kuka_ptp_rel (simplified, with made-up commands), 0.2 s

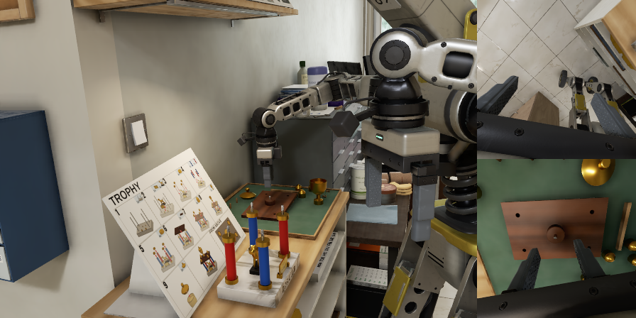R joints 96 92 -111 109 82 -80 41, 324 -464 107, -4 -6 -100, -38 -92 7, 51. L joints 139 77 -119 117 -72 102 -140, 342 343 305, 0 0 -100, 0 -100 0, 110. Torso joints 437. Base. Camera 629 843 535, -15 -96 -25, -98 17 -6

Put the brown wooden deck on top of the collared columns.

R: PTP_REL {A1 -0.76, A2 -0.11, A3 -0.50, A4 -0.81, A5 -0.23, A6 1.10, A7 -0.08}
L: PTP_REL {A1 0.07, A2 0.04, A3 0.04, A4 0.13, A5 0.03, A6 0.05, A7 0.10}
